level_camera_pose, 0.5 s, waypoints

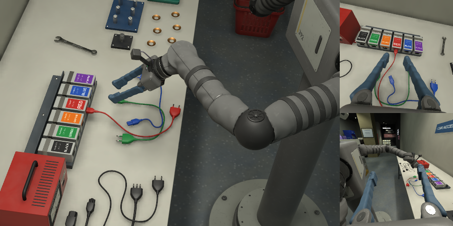R 283 986 1532, -19 7 -98, -97 -15 18, 124. L -80 1223 1193, -74 67 9, 11 0 99, 45. Camera 1361, 5 74 67, 100 -6 0
R571747633481507402403485518124 L480806548426567509511500599045

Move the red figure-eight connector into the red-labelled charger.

L481805548426567508511500599045
